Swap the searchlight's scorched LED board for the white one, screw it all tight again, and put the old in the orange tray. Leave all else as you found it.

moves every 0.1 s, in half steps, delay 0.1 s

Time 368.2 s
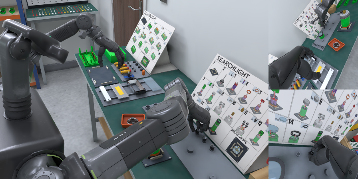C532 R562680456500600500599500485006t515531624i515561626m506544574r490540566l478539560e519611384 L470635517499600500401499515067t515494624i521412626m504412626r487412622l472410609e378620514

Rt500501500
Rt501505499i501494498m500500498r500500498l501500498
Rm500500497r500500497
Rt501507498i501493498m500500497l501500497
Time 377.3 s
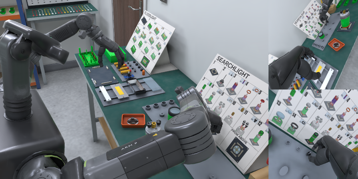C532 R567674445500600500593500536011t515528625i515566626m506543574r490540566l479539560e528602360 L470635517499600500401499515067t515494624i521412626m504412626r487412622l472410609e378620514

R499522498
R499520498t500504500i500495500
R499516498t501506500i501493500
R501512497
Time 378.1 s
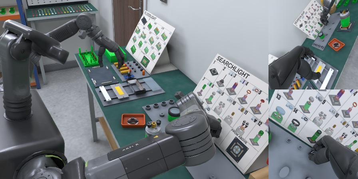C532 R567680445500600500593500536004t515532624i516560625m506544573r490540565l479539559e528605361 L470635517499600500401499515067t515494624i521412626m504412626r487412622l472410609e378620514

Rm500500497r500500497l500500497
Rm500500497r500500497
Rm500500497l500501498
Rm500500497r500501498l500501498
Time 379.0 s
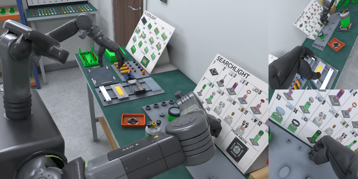C532 R567678445500600500593500536004t515533624i516560625m506544565r490541559l478541553e528604361 L470635517499600500401499515067t515494624i521412626m504412626r487412622l472410609e378620514

R495448496
R493428497
R477416493
R449414489
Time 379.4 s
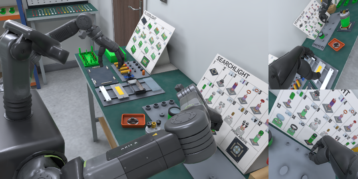C532 R566669445500600501593500536004t515533624i516560625m506544565r490541558l478541553e527600359 L470635517499600500401499515067t515494624i521412626m504412626r487412622l472410609e378620514

R422424484
R407434482498500501500
R399442480498502501500e476446484
R396446479e472444489
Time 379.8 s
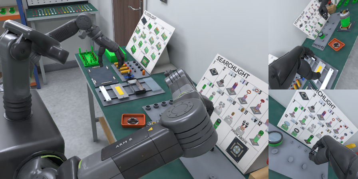C532 R550653442500600500593500536004t515533624i516560625m506544565r490541558l478541553e523587353 L470635517499600500401499515067t515494624i521412626m504412626r487412622l472410609e378620514

R396446479498502501500
R397448481498502501500
R396450479498504501500
R397452481
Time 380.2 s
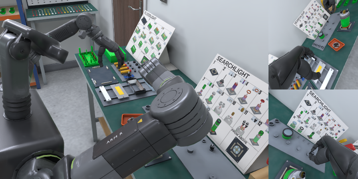C532 R530642438501600500594499534004t515533624i516560625m506544565r490541558l478541553e517577351 L470635517499600500401499515067t515494624i521412626m504412626r487412622l472410609e378620514

R410474482
R431508486e482482513
R462536491e495498515
R485538495
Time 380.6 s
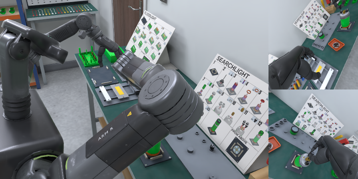C532 R513640435501600499594500533004t515533624i516560625m506544565r490541558l478541553e513572353 L470635517499600500401499515067t515494624i521412626m504412626r487412622l472410609e378620514

R496528498
R498516497
R498506497
hold
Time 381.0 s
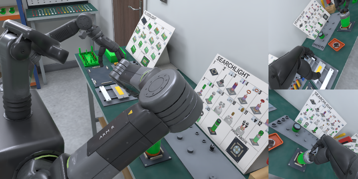C532 R513645435500600499594500533004t515533624i516560625m506544565r490541558l478541553e514574354 L470635517499600500401499515067t515494624i521412626m504412626r487412622l472410609e378620514

hold
Rt502508498i501493499r500501499
hold
Rt502509498i501491498
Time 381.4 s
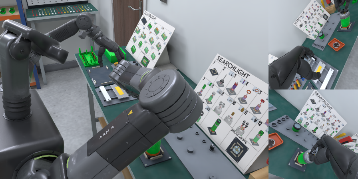C532 R513645435500600499594500533004t515533624i516560626m506544565r490541558l478541553e514574354 L470635517499600500401499515067t515494624i521412626m504412626r487412622l472410609e378620514

R500502500t501512497i502488496m500501499r500501499l500500499
R501508502t501511497
R500510500t501510497i502490497m500501498r500501499l500501499
R501510497t501509497i501492497
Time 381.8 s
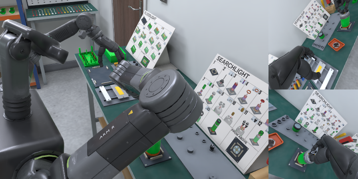C532 R513646435500600499594500533003t516534625i516560626m506545564r490542557l478541552e515575355 L470635517499600500401499515067t515494624i521412626m504412626r487412622l472410609e378620514

R500508496t501508498
R498508497m500500501l501500500
R499504498t501511497i502489497m500500501
Rt501512496i502488496
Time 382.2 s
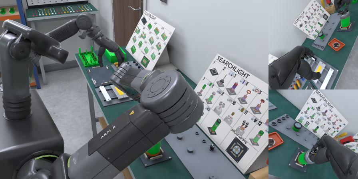C532 R513648435500600499594500533004t516533625i516560625m507545563r490543557l478542551e515575356 L470635517499600500401499515067t515494624i521412626m504412626r487412622l472410609e378620514

Rt501513496m500500499r500500499
hold
Rl500500499
hold
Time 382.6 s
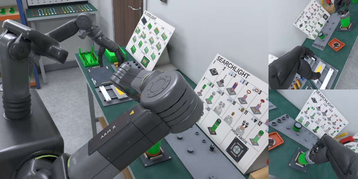C532 R513648435500600499594500533003t516534624i516560626m507545563r490543556l478542551e515575356 L470635517499600500401499515067t515494624i521412626m504412626r487412622l472410609e378620514

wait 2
Rt500509497i501491497
Rt500503499i500497499
Rt500499500i500501500
Rt500499500i500501500
Rt500498500i500502500
Rt500498500i500502500
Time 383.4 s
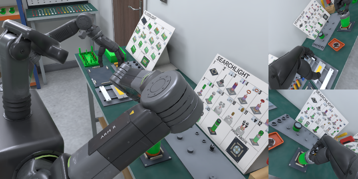C532 R513649435500600499594500533006t515532625i516561626m507545563r490543556l478542551e515575356 L470635517499600500401499515067t515494624i521412626m504412626r487412622l472410609e378620514

Rt500496500i499504500
Rt500497500m500500502r500499502l500499501
Ri500502500m500499505r500499504l500498503
Rm500497506l501498506
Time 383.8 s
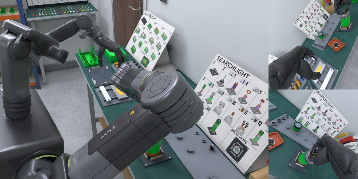C532 R513649435500600499594500533011t515528625i515565626m507545564r490542557l478541551e515575356 L470635517499600500401499515067t515494624i521412626m504412626r487412622l472410609e378620514

Rm500499507r500499506l500500504
Rl501500503
Rm500501504r500499505l500500502
Rr500499503
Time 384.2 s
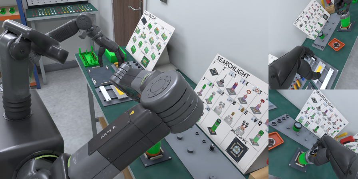C532 R513649435500600499594500533011t515528624i515565626m507543571r490541563l478540556e515575356 L470635517499600500401499515067t515494624i521412626m504412626r487412622l472410609e378620514

Rm500500502r500500502l500500502
Rm499500502r500500501
R500494496
R500484496
R501474497l501499501
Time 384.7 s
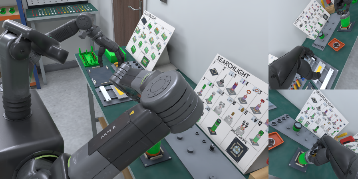C532 R513648435500600499594500533011t515528624i516565626m506543574r490540566l478540558e515575355 L470635517499600500401499515067t515494624i521412626m504412626r487412622l472410609e378620514

R502464499
R518466496
R546478495
R577500493e519518477
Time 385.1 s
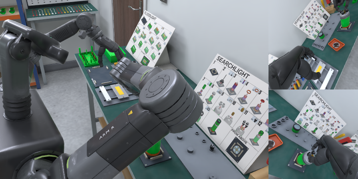C532 R515642435500600499594500533011t515528624i516565626m506543574r490540566l479539559e515574352 L470635518499600500401500515067t515494624i521412626m504412626r487412622l472410609e378620514

R595520494e526528477
R603530491502498499500e530538480
R604532493e529540482
R603532491502498499500e527540486
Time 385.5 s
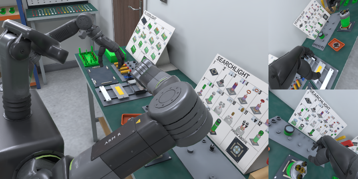C532 R532645434500600499594500534011t515528624i516565626m506543574r490540566l479539559e519579349 L470635517499600500401499515067t515494624i521412626m504412626r487412622l472410609e378620514

R601532493502498499500e526542489
R604534493502498499500e525544494
R604534493502498499500e522542501
R596542493502498499500e520544506
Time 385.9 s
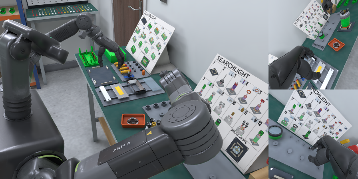C532 R556653434500600500594501535011t515528624i516565626m506543574r490540566l479539559e526590347 L470635517499600500401499515067t515494624i521412626m504412626r487412622l472410609e378620514

R583554494e519546512
R560566494e517546513
R531566497e513540513
R508558498e509530511
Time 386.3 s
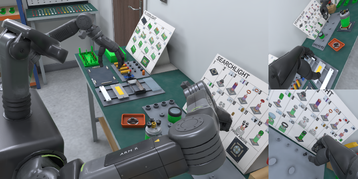C532 R571665433500600500593500536011t515528624i516565626m506543574r490540566l479539559e529598349 L470635517499600500401499515067t515494624i521412626m504412626r487412622l472410609e378620514

R499540498
R497522499
R497512499
R499506498
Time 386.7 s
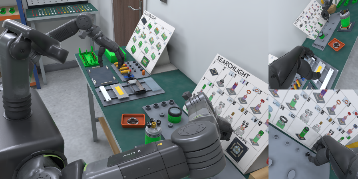C532 R571673433500600500593500536011t515528624i516565626m506543574r490540566l479539559e530601350 L470635517499600500401500515067t515494624i521412626m504412626r487412622l472410609e377620514

hold
hold
hold
R498506497
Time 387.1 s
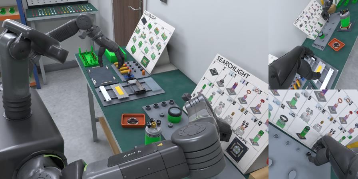C532 R571674433500600500593500536011t515528624i516565626m506543574r490540566l479539559e530602350 L470635517499600500401499515067t515494624i521412626m504412626r487412622l472410609e378620514

R499516498
R499524498
R501522497t500503500i500496500
R501516497t500505500i500494500
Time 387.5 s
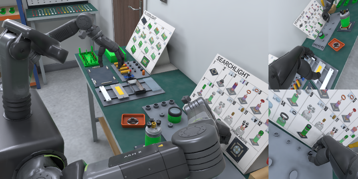C532 R571678433500600500593500536010t515528624i516565626m506543574r490540566l479539559e530604350 L470635517499600500401499515067t515494624i521412626m504412626r487412622l472410609e378620514

R499510498t500505500i500494500
R499504498t500505500
Rt500503499i501495499m500500499
Rt500506498i501492497m500500497r500500497l500500498
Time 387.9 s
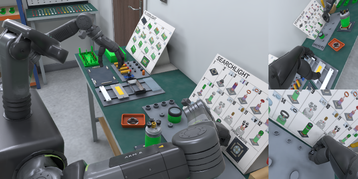C532 R571679433500600500593500536005t515532625i515561626m506543574r490540566l479539559e530604351 L470635517499600500401499515067t515494624i521412626m504412626r487412622l472410609e378620514

hold
Rt501508498i501492498m501500497r500500497l501500497
Rm501500497r500500497
Rm500500497r500500497l501500498
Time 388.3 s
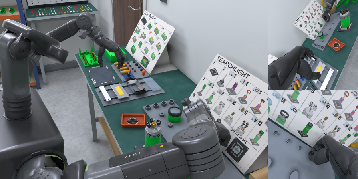C532 R571680433500600500593500536004t515532624i516559626m506543571r490540563l479539557e530605351 L470635517499600500401499515067t515494624i521412626m504412626r487412622l472410609e378620514

Rm500500497r500500497l500500498
hold
R498494497m500500497r500501498l500501498
R498486497
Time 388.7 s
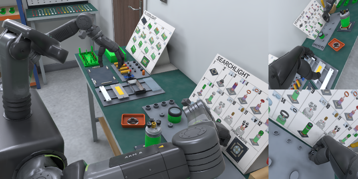C532 R571679433500600500593500536004t515532624i516559626m507544567r490540560l479539554e530604350 L470635517499600500401499515067t515494624i521412626m504412626r487412622l472410609e378620514

R499476498
R499464498m500501499r499501499l500501499
R496448498
R493426497500500500500
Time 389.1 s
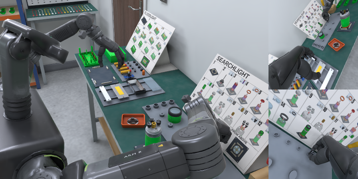C532 R571674433500600500593500536004t515532624i516559626m507544566r490541559l479541553e530603350 L470635517499600500401499515067t515494624i521412626m504412626r487412622l472410609e378620514

R474416495
R448412492e480442482
R420422488e479444477
R405436485e477446481
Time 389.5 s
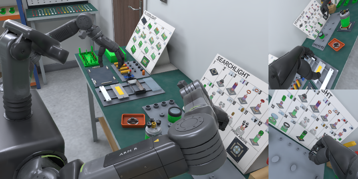C532 R562657432500600500593500536004t515532624i516559626m507545565r490541558l478541553e526591345 L470635517499600500401499515067t515494624i521412626m504412626r487412622l472410609e378620514

R397444485500502500500e478452483
R393448486e477456488
R394448487498504501500e475458494
R396448486e471454499
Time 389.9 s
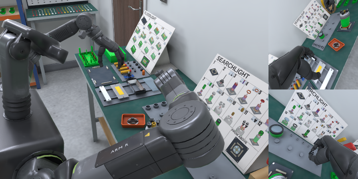C532 R541646429501600500594499535004t515532624i516559626m507545565r490541558l478541553e521582342 L470635517499600500401499515067t515494624i521412626m504412626r487412622l472410609e378620514

R394448487499502503500e468452501
R393452486499502503500
R406474487
R431510490
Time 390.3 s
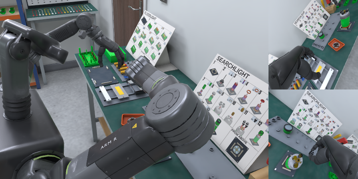C532 R520637427501600500594499533004t515532624i516559626m507545565r490541558l478541553e515573342 L470635517499600500401499515067t515494624i521412626m504412626r487412622l472410609e378620514

R461536493
R484540496
R496528498
R499516498
